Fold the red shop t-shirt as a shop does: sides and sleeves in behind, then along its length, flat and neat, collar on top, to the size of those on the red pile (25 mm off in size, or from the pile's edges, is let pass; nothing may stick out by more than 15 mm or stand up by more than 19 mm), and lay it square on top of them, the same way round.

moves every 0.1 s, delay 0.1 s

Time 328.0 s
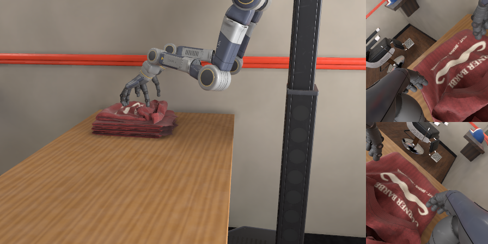C516 R458592691501600494400501499084t515497624i521596625m504596626r487596622l472597606e559553682 L450592643502600505595500468084t515503625i521404625m504404625r488404622l472404607e529553576

R496501498499497501500 L498501506502503500500
R496503496498495501500 L498503507502504499500
R497505496498495500500 L498505508502505499500
R497506496498494500500 L499507508502506499500
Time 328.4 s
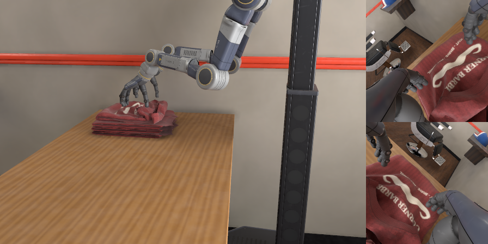C516 R456593690501600492400500493084t515497624i521596625m504596626r487596622l472597606e557553683 L449593646503600508593500463084t515503625i521404625m504404625r488404622l472404607e527552577

R498508495497494500500 L500509507502506499500
R499510495497495500500 L500510505503505500500
R500511495498496500500 L501512503502504500500
R501513496499496500500 L503513502502504499500
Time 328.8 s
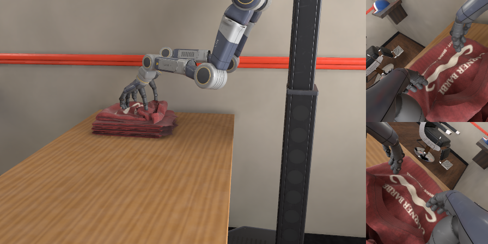C516 R455598688502599488401500484084t515497624i521596625m504596626r487596622l472597606e555552684 L449599649505599511589500455084t515503625i521404625m504404625r488404622l472404607e526552577

R502513496499496500500 L503513502502504499500
R503512497499497500500 L503512500
R502508498 L502508500501501500500
R502503499499500500500 L502503500t500497500i500502500m500501500r500506500l500504501
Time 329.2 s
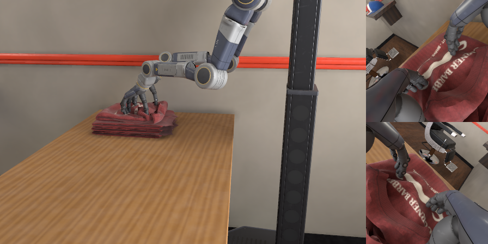C516 R455603687503599487402500481084t515497624i521596625m504596626r487596622l472597606e555551684 L450603650506599512588500452084t515503625i521404625m504404625r488404622l472404607e526552577

Lt500491501i500505501m500503500
Lt500486501i500508501m500505500
Lt500491501i500506501r500503500l499499500
R501500499 Lt500498500i500502500l499499500
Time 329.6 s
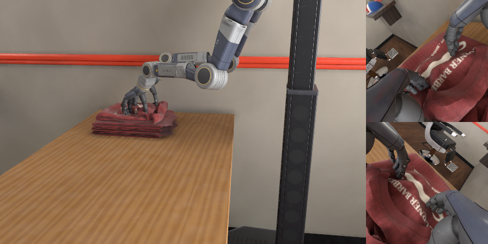C516 R456603687502599486402500481084t515497624i521596625m504596626r487596622l472597606e555552684 L450603650507599512588500452066t515491626i521411626m504408625r488410622l473411609e527552576

R503500499 L504500499t500502499r500503500l499500500
R506500498 L506500499t500504499i500499499
R509500498 L508500498t500504499r500502500l500501500
R510500498 L510500498m500502500r500503500l500502500
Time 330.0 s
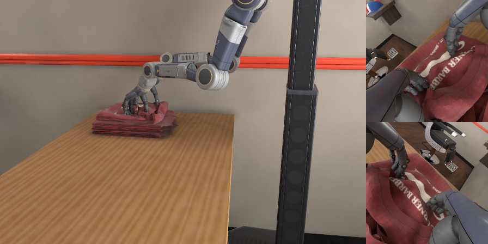C516 R457603687502599486402500481084t515497624i521596625m504596626r487596622l472597606e557552683 L452604650506599512588500452070t515495625i521411626m504409625r488413622l472412609e528553576

R511501498 L511500498t500501500
R511501498 L511500498i500501500r500503500l500502500
R512501498 L512501498
R513501498 L513501498t500501500
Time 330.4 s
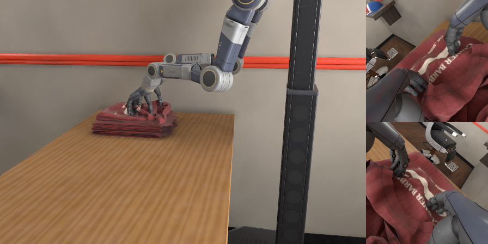C516 R462604686502599486402500481084t515497624i521596625m504596626r487596622l472597606e561554682 L456604649506599512588500452070t515496625i521411626m504411625r488416622l472414609e532554574

R514502498500499500500 L514501497
R514501497 L514501497
R514501497 L514501498
R514501497 L514501498
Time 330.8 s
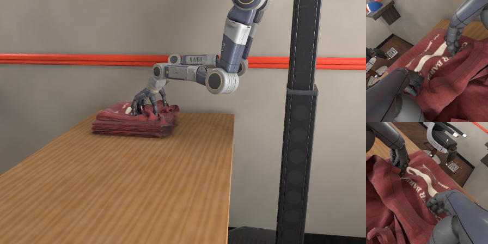C516 R468605685502599486402500480084t515498624i521596625m504596626r487596622l472597606e566556680 L462605648506599513588500452070t515496625i521412626m504411625r488416622l472414609e537556573

R514502498 L514502497
R513502498 L513501498500501500500
R512501498 L512501498
R512501498 L511501498
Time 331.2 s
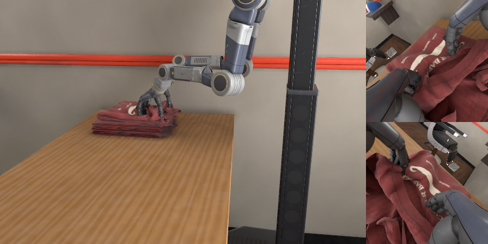C516 R473605684502599486402499480083t515498625i521596625m504597626r487596622l472597606e571557677 L467605647506599512587500452070t515497625i521412626m504411625r488416622l472414609e542557571

R511501498 L511501498
R510501498 L510500498
R509501498m500499499 L509501498
R507501498 L507501498
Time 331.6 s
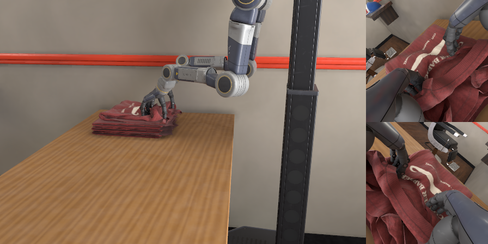C516 R477606684502599486402499480083t515499625i521596625m504597625r487596622l472597606e575558676 L471606646506599512587500452070t515497625i521412626m504411625r488416622l472414609e545558570

R504501499m501498500
Rt501498499
L501500500
Rt501497499m500499500
Ri500499500
Rt500498500
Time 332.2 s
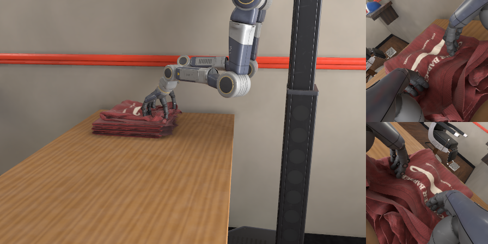C516 R478606684502599486402500480084t515497624i521596625m504596625r487597622l472597606e575558675 L472606646506599512587500452070t515497625i521412626m504411625r488416622l472414609e546558570

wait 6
Rt500500501
R502497499t500509500i500492500m500492500r500493500l500494502 L501497500t500493500i500503500m500502500
R502492499t500513500i500488500m500487500r500488500l500490503 L501493500t501480499i500510500m500506499
R501487500t500510500i500488500m500488500r500488500 L501487500t502467496i500517499m500510499
R501482500501501500500t500511500i500488500m500489500r500488500l500492501 L501483499499499500500t502464491i500521497m500514498r500505500l500505500
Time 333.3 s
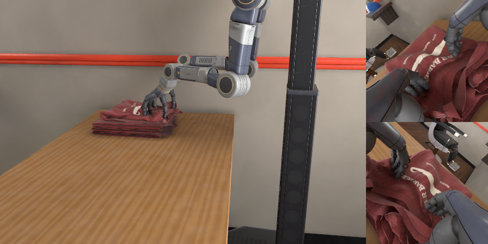C516 R478603683503599486402500480062t515508624i521585625m504585625r487586622l472588609e575558675 L472603646507599512587500452044t516478624i521421625m504416625r488416622l472414609e546558570

R501479500t501511500i500494500m500498500r500494500l500494500 L500479500t502471490i500520496m500516498r500511500l500511500
R501477499501502500500t502526496i500488499m500494499r500495500l500494500 L500477500499498500500t498518503i500494501m500502501r500504500l500504500
R501476501501503500500t503537490i499481497m500490498r500495500l500494500 L501476499499497500500m500496502
R501484500501502500500t502531490i499481496m500487498r500492500l500492500 L501484498
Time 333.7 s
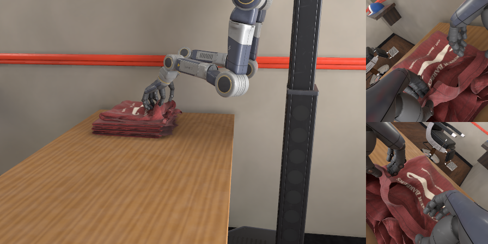C516 R478594684502599488401500483025t517534621i521570624m504576624r487578622l472580609e575558675 L472594646506599511589500454033t515474623i521427625m504425625r488422622l472421610e544557571

R501494500t498482503i500508501m500501501r500501500l500501500
Rr500503500l500503500
hold
hold
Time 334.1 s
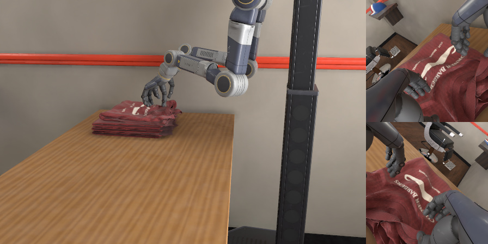C516 R478592684502599488401500484043t515519624i521577625m504577625r487578622l472580609e575558675 L472592646506599511589499455046t515483624i521423625m504422625r488421622l472420609e544557571

hold
R501499499 L501499499
hold
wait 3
R497499499500501500500t500507500i500494500m500494500r500494500l500494500 L496495495500499501500
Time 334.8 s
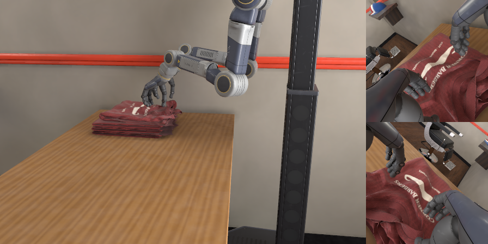C516 R478592684502599488401500484047t515516624i521578625m504577625r487578622l472580609e575558675 L472592646506599511589499455046t515484624i521423625m504422625r488421622l472420609e544557571

R493499498501502500500t500513500i500488500m500488500r500488500l500488500 L490490491500497502500
R490499497501503500500i500488500r500488500l500488500 L485488487499496502500
R489499497501504501500t501508498i500496499m500498499r500495500l500495500 L481487486499495502500
R489499497501504501500t500501500i500497500m500498500r500497500l500498500 L477488486499495503500
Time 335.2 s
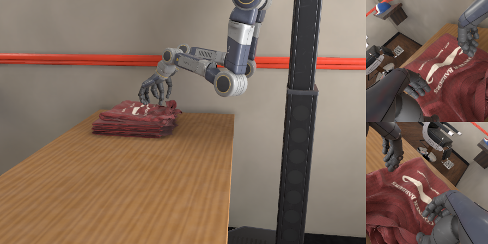C516 R474592683502599489401500488023t515528624i521566625m504566625r487566622l472568609e572557676 L466588641503599510592501460046t515484624i521423625m504422625r488421622l472420609e542557571

R490500497501504500500t501505499i500496499m500498500 L475490487499495503500
R491503498500504500500t502517495i500489497m500493498 L473493490499495504500
R493507498500504500500t500501500i500499500m500499500 L471495492499496504500
R494511498500504500500t501509497i500495499m500497499 L472497494500496504500
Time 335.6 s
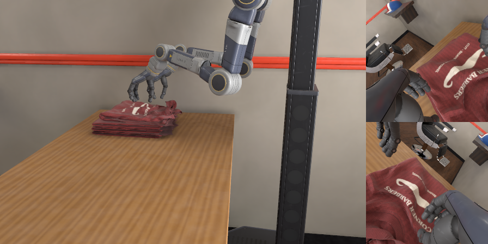C516 R470593682501599489400500494008t516538621i521559623m504563624r487565622l472568609e570557677 L455585637498600509594505466046t515484624i521423625m504422625r488421622l472420609e536556573

R495513499500503501500t499490503i500505502m500502501 L474497495500497504500
R497512500500502501500 L478498497500497503500
R499510499500502500500 L482498499500498503500
R500506499 L491499500
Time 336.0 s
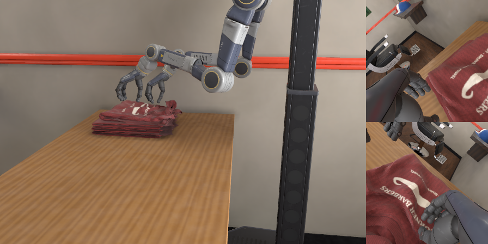C516 R468599682500599489400500498018t515531624i521563625m504564625r487565622l472568609e570557677 L443584635493599508595509470046t515484624i521423625m504422625r488421622l472420609e530554574

L498500499
hold
hold
R503500499 L501499500
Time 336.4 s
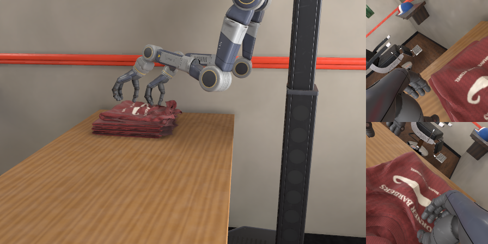C516 R468600682500599489400500498020t515529624i521564625m504564625r487565622l472568609e570557677 L442584635492599508595510470046t515484624i521423625m504422625r488421622l472420609e530554574

R506501499
R508502499
R509502499
R510502498
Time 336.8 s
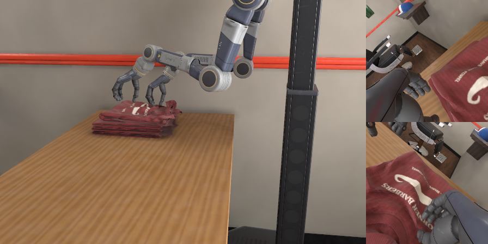C516 R470601682500599489400500498020t515529624i521564625m504564625r487565622l472568609e572557676 L442584635492599508595510470046t515484624i521423625m504422625r488421622l472420609e530554574

R511502498
R512503498
R513503498
R514503497
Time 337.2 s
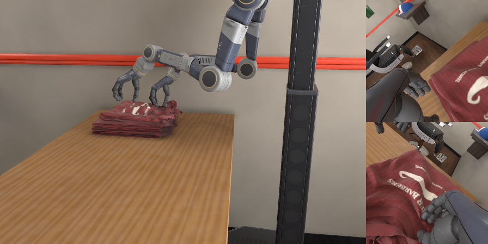C516 R474602681500599489400500498020t515529624i521564625m504565625r487565622l472568609e577558674 L442584635492599508595510470046t515484624i521423625m504422625r488421622l472420609e530554574

R514503498
R515502498
R516502498
R515501498
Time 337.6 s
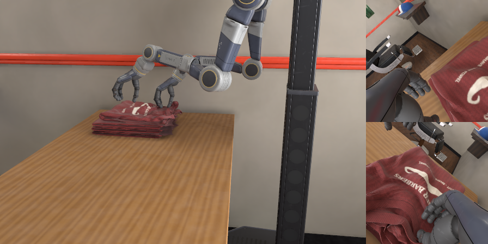C516 R481603680500599489400500498020t515529624i521564625m504565625r487565622l472568609e583558671 L442584635492599508595510470046t515484624i521423625m504422625r488421622l472420609e530554574

R515501497
R516501497
R516500498
R515500498
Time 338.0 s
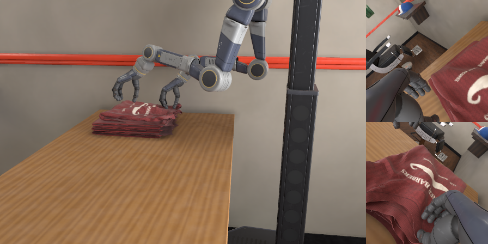C516 R488604679500599489400500498020t515529624i521564625m504565625r487565622l472568609e589558668 L442584635492599508595510470046t515484624i521423625m504422625r488421622l472420609e530554574

R514500498
R514500498
R514500499
R513500499
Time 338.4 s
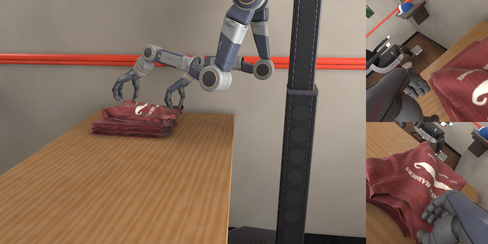C516 R493604679500599489400500498021t515529624i521565626m504565625r487565622l472568609e594557666 L442584635492599508595510470046t515484624i521423625m504422625r488421622l472420609e530554574

R512500499
R511500499i501499500
R510500499
R509500499
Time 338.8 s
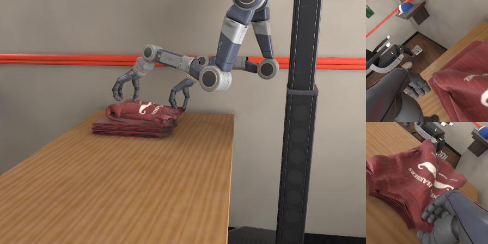C516 R498604678500599489400500498021t515529624i521565626m504565625r487565622l472568609e598557663 L442584635492599508595510470046t515484624i521423625m504422625r488421622l472420609e530554574

R507500499
hold
Ri499499499
hold
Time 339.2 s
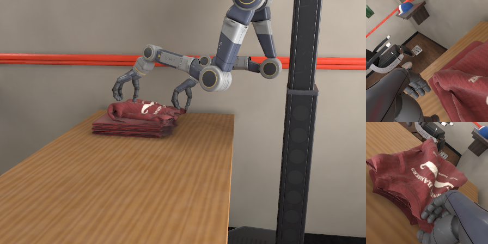C516 R500604678500599489400500498021t515529624i521565625m504565625r487565622l472568609e599556663 L442584635492599508595510470046t515484624i521423625m504422625r488421622l472420609e530554574

hold
hold
Ri500499500
hold
hold
hold
hold
Ri500498500
hold
hold
hold
hold
hold
Ri500499500
hold
hold
hold
hold
Ri500500499
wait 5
Ri500499500
hold
hold
Ri500498500
hold
hold
hold
Ri501499500
hold
hold
Ri500499500
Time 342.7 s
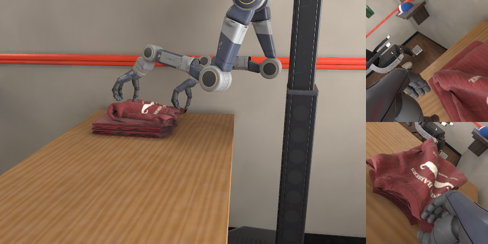C516 R500604678500599489400500498021t515529624i521564626m504565625r487565622l472568609e599556663 L442584635492599508595510470046t515484624i521423625m504422625r488421622l472420609e530554574

Ri499499500
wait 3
R498499501
R493499502
R490499503501500501500
R488499504i500500499
R487499505i500501500
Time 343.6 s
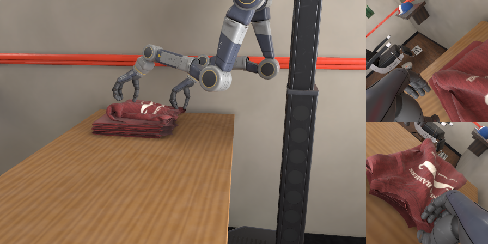C516 R496604679500600490400500498020t515529624i521564626m504565625r487565622l472568609e596557665 L442584635492599508595510470046t515484624i521423625m504422625r488421622l472420609e530554574

R487497505
R487493504
R488488504
R491485503
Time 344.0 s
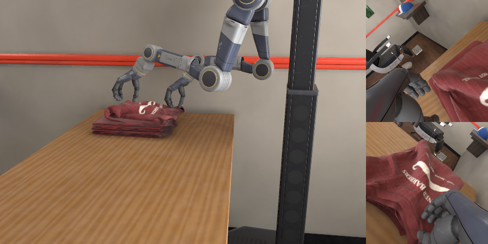C516 R489602682500600490400500498021t515529624i521565626m504565625r487565622l472568609e590558668 L442584635492599508595510470046t515484624i521423625m504422625r488421622l472420609e530554574

R495484502
R496482501
R497482500
R497481500501500500500
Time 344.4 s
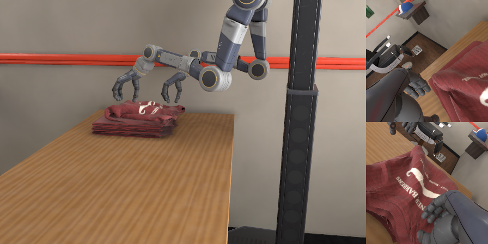C516 R487595682500600490400499498021t515529624i521565626m504565625r487565622l472568609e586558669 L442584635492599508595510470046t515484624i521423625m504422625r488421622l472420609e530554574

R498480501
R498480500
R499481500
R500482500
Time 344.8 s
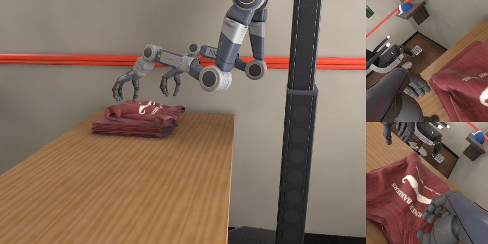C516 R486587683500600491400499498021t515529624i521565626m504565625r487565622l472568609e583558671 L442584635492599508595510470046t515484624i521423625m504422625r488421622l472420609e530554574

R500483500
R500485500
R501488499501500500500
R501493499
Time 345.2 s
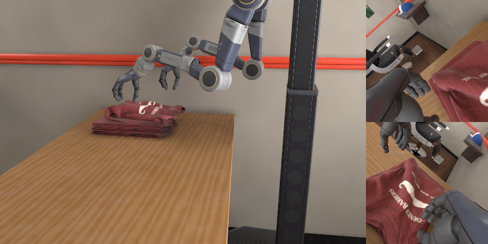C516 R486580683500600491400499499021t515529624i521565626m504565625r487565622l472568609e581558672 L442584635492599508595510470046t515484624i521423625m504422625r488421622l472420609e530554574

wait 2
R501499500
L501499499
Re497505502 Le497504500
Re495509503 Le496508501
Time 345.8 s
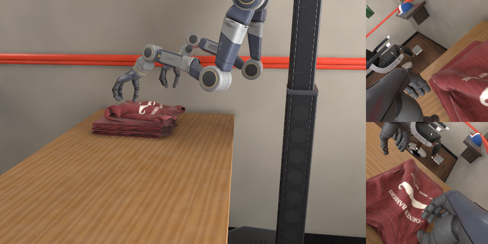C516 R486579683500600492400500499021t515529624i521565626m504565625r487565622l472568609e580559672 L442584635492599508595510470046t515484624i521423625m504422625r488421622l472420609e530554574

Re493512504 L501498500e495511502
R501498499e491514504 Le494512502
Re490516505 Le493514502
Re488518505 Le492516502
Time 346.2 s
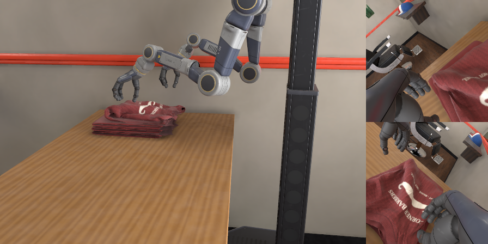C516 R486579683500600492400500499021t515529624i521565626m504565625r487565622l472568609e577565674 L442584635492599508595511470046t515484624i521423625m504422625r488421622l472420609e528560575

R501499500e487518506 Le492516503
Re487518506 Le491516503
Re486518506 Le491516503
Re486517506 Le491515503
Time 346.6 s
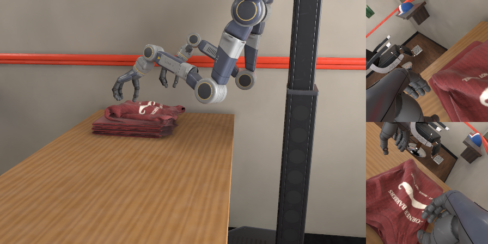C516 R486579683500600492400499499021t515529624i521565626m504565625r487565622l472568609e572573676 L442584635492599508595511470046t515484624i521423625m504422625r488421622l472420609e525568576

Re487515506 Le491513504
R501500499e488513506 Le492512503
Re490511505 L501500500e493510503
Re492508504 Le495507502
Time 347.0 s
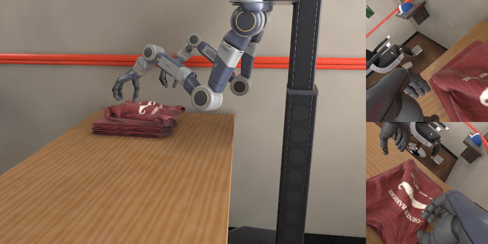C516 R486579683500600492400500499021t515529624i521565626m504565625r487565622l472568609e568580678 L442584635491599508595511470046t515484624i521423625m504422625r488421622l472420609e522573577

L501500499
hold
hold
hold
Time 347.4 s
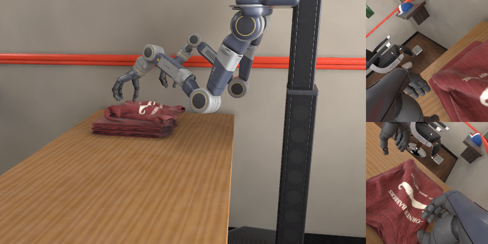C516 R486579683500600492400499499021t515529624i521565626m504565625r487565622l472568609e567580679 L442584635492599508595511470046t515484624i521423625m504422625r488421622l472420609e521574577

R493502502t500494501i500506500m500507501r500507500l500506500 L498500502t500505500i500495500m500495500r500495500l500495500
R484503505t500485501i500514500m500515501r500514500l500514500 L494500505500500499500t500507500i500493500m500493500r500494500l500494500
R476503507500500501500t500481500i500518500m500519500r501513500l500518500 L491499507l500495500
R471504509r500512500 L490499508
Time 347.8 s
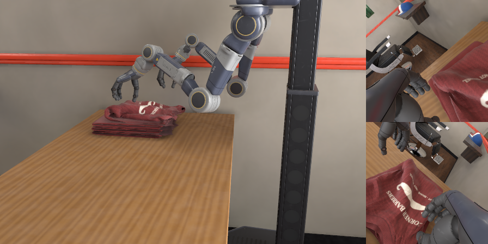C516 R479580685499600492400499499047t515516625i521578626m504578626r488577622l472581610e563579680 L439584637493599508595509470058t514489624i521417625m504416625r488416622l472414609e519572578

R467504510r500508500 L489498509500501499500r500499500
R465504510500499502500 L488499509
R464504510 L487499510500501499500
R463505511501500502500 L487498511
